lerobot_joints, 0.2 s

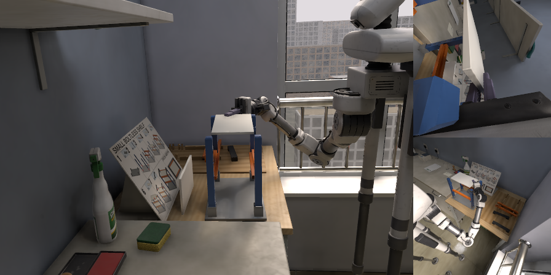R joints 89 50 -62 128 -66 55 -124, 669 -44 288, 56 83 -1, -1 1 100, 8. Torso joints 674. Base. Camera 596 1189 579, 12 -95 -28, -99 -11 -5
{"j1.pos": 89.3, "j2.pos": 49.8, "j3.pos": -61.7, "j4.pos": 127.8, "j5.pos": -65.6, "j6.pos": 54.5, "j7.pos": -123.5, "grip.pos": 7, "t1.pos": 673.8, "forward.pos": 0.0, "left.pos": 0.0, "turn_left.pos": 0.0}

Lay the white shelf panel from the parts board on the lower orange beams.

{"j1.pos": 91.2, "j2.pos": 45.8, "j3.pos": -64.6, "j4.pos": 127.7, "j5.pos": -66.8, "j6.pos": 56.2, "j7.pos": -126.6, "grip.pos": 0, "t1.pos": 674.0, "forward.pos": 0.0, "left.pos": 0.0, "turn_left.pos": 0.0}
